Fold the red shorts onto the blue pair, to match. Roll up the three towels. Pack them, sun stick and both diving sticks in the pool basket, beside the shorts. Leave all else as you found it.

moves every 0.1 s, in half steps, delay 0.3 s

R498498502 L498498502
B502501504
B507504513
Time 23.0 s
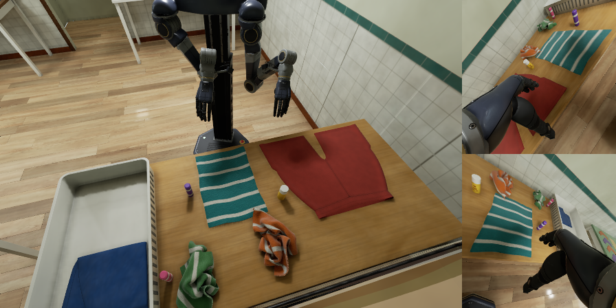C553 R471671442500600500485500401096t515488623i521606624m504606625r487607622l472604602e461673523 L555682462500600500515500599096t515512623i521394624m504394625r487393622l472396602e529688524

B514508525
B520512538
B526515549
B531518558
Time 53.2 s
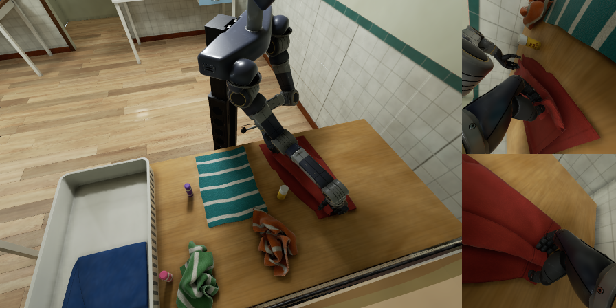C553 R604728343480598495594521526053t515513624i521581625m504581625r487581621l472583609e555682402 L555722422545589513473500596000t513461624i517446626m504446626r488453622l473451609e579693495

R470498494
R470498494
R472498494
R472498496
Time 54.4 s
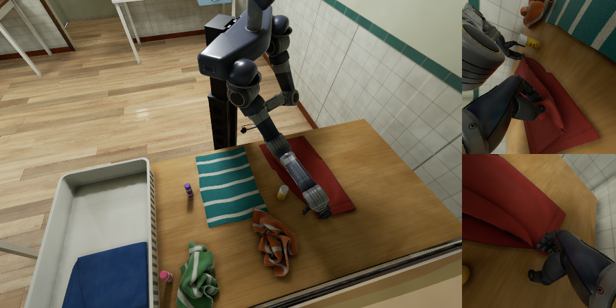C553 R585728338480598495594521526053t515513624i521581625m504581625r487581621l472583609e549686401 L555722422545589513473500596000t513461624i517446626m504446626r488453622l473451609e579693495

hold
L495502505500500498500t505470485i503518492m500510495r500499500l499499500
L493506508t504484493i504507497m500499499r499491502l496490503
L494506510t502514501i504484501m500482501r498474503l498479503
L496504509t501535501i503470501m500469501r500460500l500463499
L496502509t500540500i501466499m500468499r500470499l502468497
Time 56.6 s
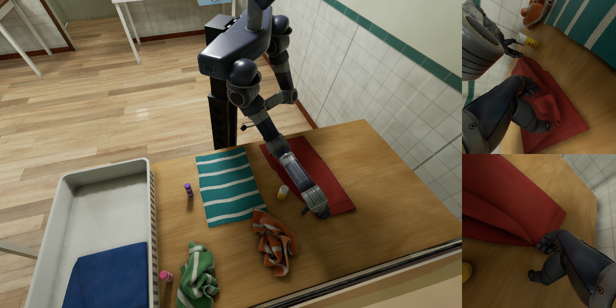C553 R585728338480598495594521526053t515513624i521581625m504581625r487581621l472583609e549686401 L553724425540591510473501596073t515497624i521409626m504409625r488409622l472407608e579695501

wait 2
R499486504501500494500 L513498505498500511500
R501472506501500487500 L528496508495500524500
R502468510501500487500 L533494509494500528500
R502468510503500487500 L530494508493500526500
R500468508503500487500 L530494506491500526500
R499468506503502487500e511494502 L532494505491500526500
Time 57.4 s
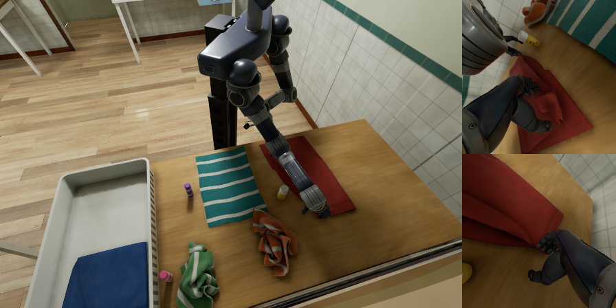C553 R586724339486599495595515527053t515513624i521581625m504581625r487581621l472583609e549686402 L557724426529595508473500596073t515497624i521409626m504409625r488409622l472407608e579696510

R502470508503502487500 L532494507493500526500
R502472508503500487500 L530496508495500524500
R501482506 L518498506497500515500
R498492502 L505498503
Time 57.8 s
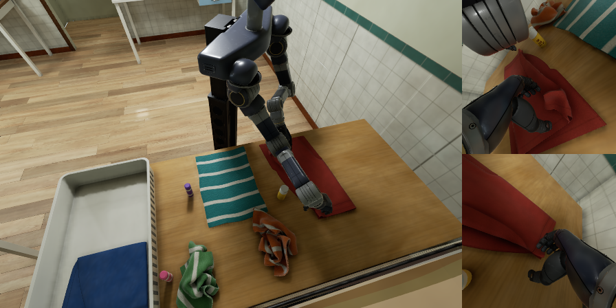C553 R587718340496600498596505526053t515513624i521581625m504581625r487581621l472583609e551685402 L563723427509600502474500596073t515497624i521409626m504409625r488409622l472407608e582695521

hold
hold
L515506493e512494497
L531512483498500498500e517492494
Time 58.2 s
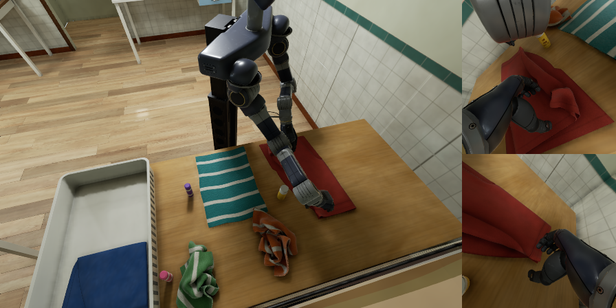C553 R587715341500600499596500526053t515513624i521581625m504581625r487581621l472583609e551685402 L566722427500600501474499597073t515497624i521409626m504409625r488409622l472407608e583694524

L531514481
L523512483
L515512482
L509514486
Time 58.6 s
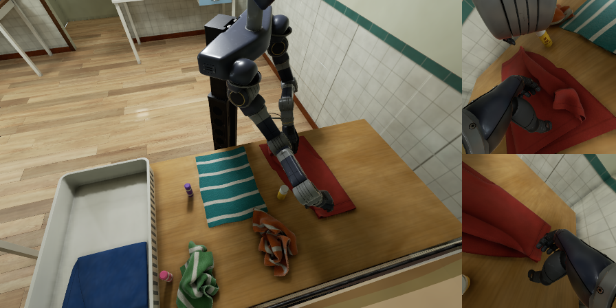C553 R587715341500600499596500526053t515513624i521581625m504581625r487581621l472583609e551685402 L571724424500600500474500596073t515497624i521409626m504409625r488409622l472407608e585693522

L506512489
L500512490
L487512488
L477510489
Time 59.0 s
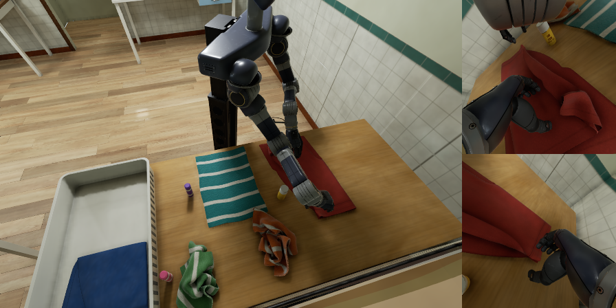C553 R587715341500600499596500526053t515513624i521581625m504581625r487581621l472583609e551685402 L574727421500600500474500597073t515497624i521409626m504409625r488409622l472407608e586693520

L482506494
hold
hold
hold
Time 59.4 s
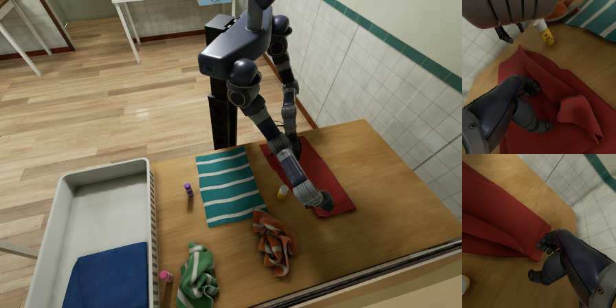C553 R587715341500600499596500526053t515513624i521581625m504581625r487581621l472583609e551685402 L571730418500600500474500597073t515497624i521409626m504409625r488409622l472407608e585694518

L486498501t500508500i500492500m500491500r500491500l500493497
L473498498t500515498i500488499m500485500r500487500l501492496
L469498497i500490499m500487500l500492496
L469500499500498500500t500507499m500493500r500493500l499493496
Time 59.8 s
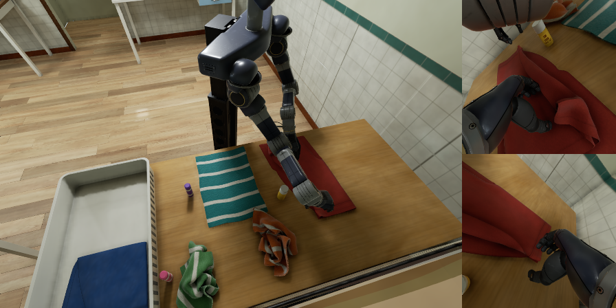C553 R587715341500600499596500526053t515513624i521581625m504581625r487581621l472583609e551685402 L570730418500600500474500596077t515499625i521407626m504407625r488407622l472406607e584694517

L471500498i500496499r500496500l499494497
L471500498
L469498501
L469498501
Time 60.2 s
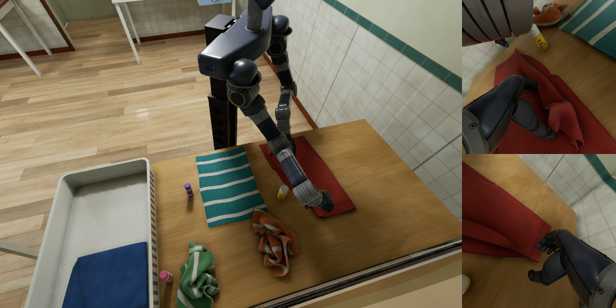C553 R587715341500600499596500526053t515513624i521581625m504581625r487581621l472583609e551685402 L563730417500600500473500596096t515512623i521396625m504394625r487394622l472398604e582695515

L470500502
L470500502
L470500504e498500490
L470500504
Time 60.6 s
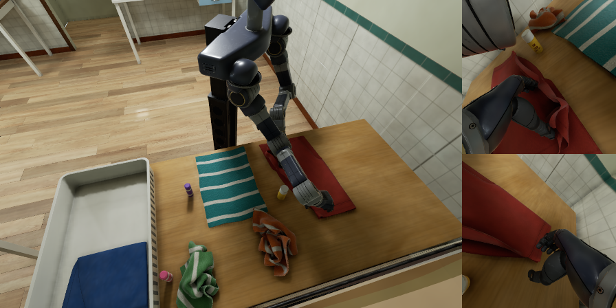C553 R587715341500600499596500526053t515513624i521581625m504581625r487581621l472583609e551685402 L557730416500600500473500596096t515512623i521394624m504394625r487393622l472396602e580696513

L470498504
L468498505
L468500505
L470500504
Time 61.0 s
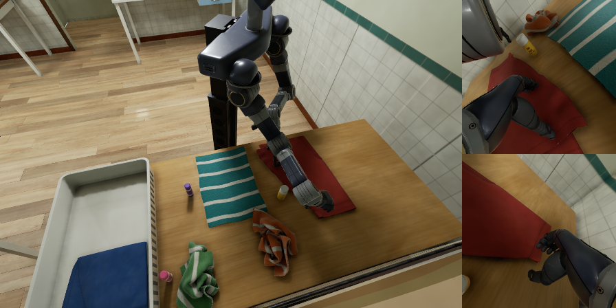C553 R587715341500600499596500526053t515513624i521581625m504581625r487581621l472583609e551685402 L550730417500600500473500596096t515512623i521394624m504394625r487393622l472396602e578696510

L470500502
L470500502
L470500502
L470498502
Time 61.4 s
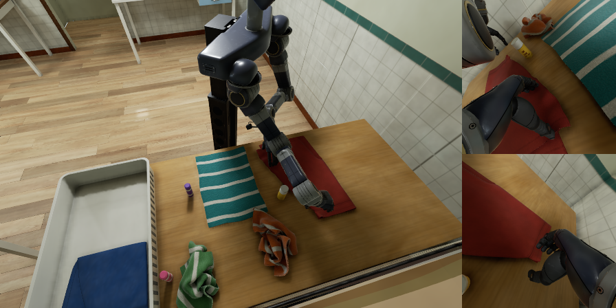C553 R587715341500600499596500526053t515513624i521581625m504581625r487581621l472583609e551685402 L543730417500600500473500596096t515512623i521394624m504394625r487393622l472396602e576697508

L470498502
L470500502
L470500502
L470500502
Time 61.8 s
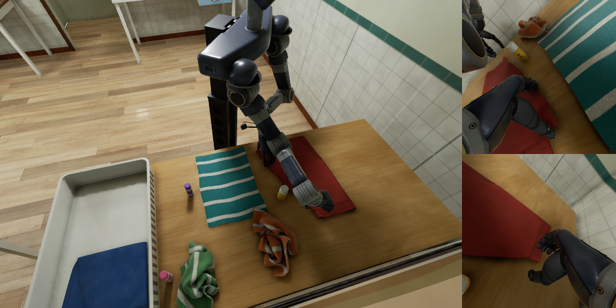C553 R587715341500600499596500526053t515513624i521581625m504581625r487581621l472583609e551685402 L537730417500600500473500596096t515512623i521394624m504394625r487393622l472396602e575697505

L482500502
hold
hold
hold
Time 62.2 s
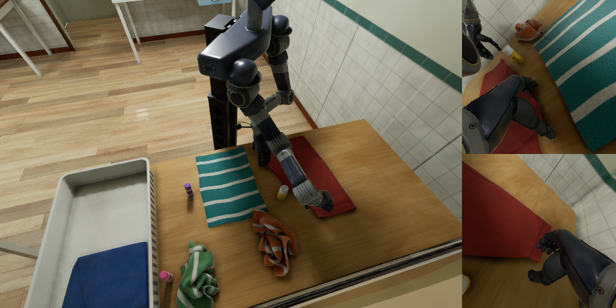C553 R587715341500600499596500526053t515513624i521581625m504581625r487581621l472583609e551685402 L531730417500600500473500596096t515512623i521394624m504394625r487393622l472396602e574697501

Re482510492
Re464520485
Re457520483
Re457518483 L498498502
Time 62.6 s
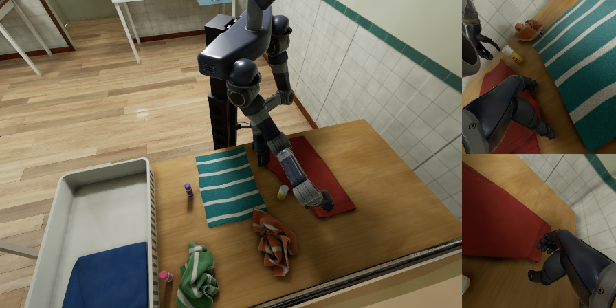C553 R587715341500600499596500526053t515513624i521581625m504581625r487581621l472583609e550686401 L531730417500600500473500596096t515512623i521394624m504394625r487393622l472396602e574697501

Re459516482
Re461514482
Re461510480
Re461508480
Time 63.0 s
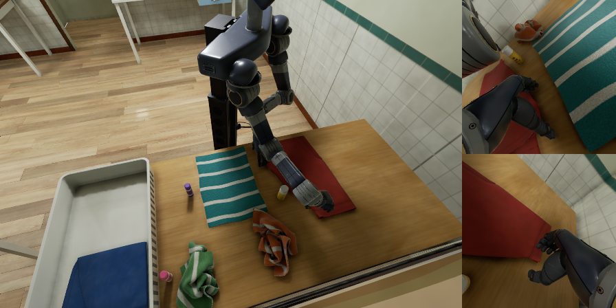C553 R587715341500600499596501526053t515513624i521581625m504581625r487581621l472583609e540690398 L531730417500600500473500596096t515512623i521394624m504394625r487393622l472396602e574697501

Re463506479
Re465504481
Re465502479
Re465500479
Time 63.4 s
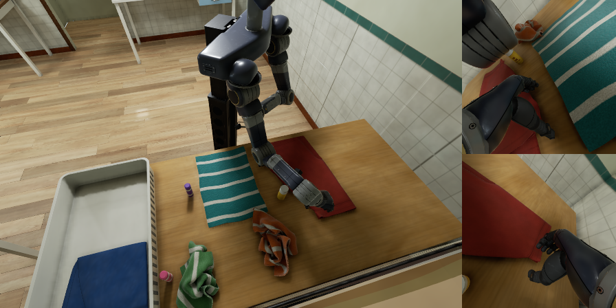C553 R587715341500600499596501526053t515513624i521581625m504581625r487581621l472583609e531692393 L531730417500600500473500596096t515512623i521394624m504394625r487393622l472396602e574697501

Re465500479
Re464498477
Re464494477
Re464492477
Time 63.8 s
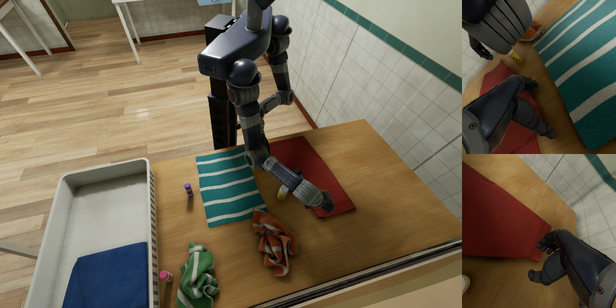C553 R587715341499600499596501526053t515513624i521581625m504581625r487581621l472583609e524693389 L531730417500600500473500596096t515512623i521394624m504394625r487393622l472396602e574697501

Re464492475
Re463490473
R500496502e465486473
Re465484473
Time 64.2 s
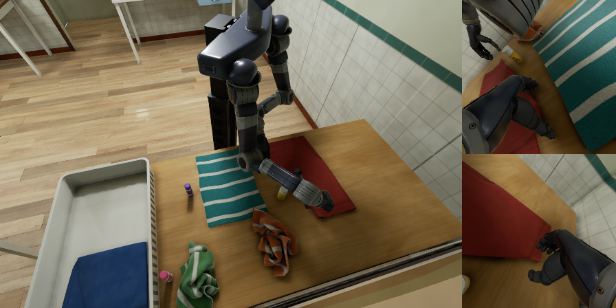C553 R587715341500600499596501526053t515513624i521581625m504581625r487581621l472583609e515691384 L531730417500600500473500596096t515512623i521394624m504394625r487393622l472396602e574697501

Re463480471
Re463478469
Re463474469
Re464470467
